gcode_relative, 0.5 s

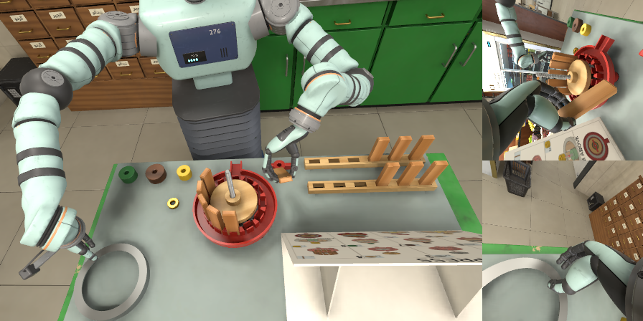R 611 -346 60, 24 17 -96, -78 -55 -29, 31, tips 13 17 105, 20 61 105, 6 61 105. L 561 127 165, 51 2 -86, -6 100 -1, 23, tips 12 -21 105, 20 -56 106, 6 -57 105. Base. Camera 892 25 686, -60 2 -80, 15 98 -8

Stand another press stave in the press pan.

T1 G91 G1 X0.0 Y0.0 Z0.0 A0.0 B0.0 C0.0 S30.8
T2 G91 G1 X-51.9 Y-69.3 Z26.6 A1.1 B-31.9 C-8.7 S7.7
T2 M100 (thumb) -0.2 4.5 1.6
T2 M100 (index) 0.4 -1.0 -0.1
T2 M100 (middle) -0.1 -1.0 0.5
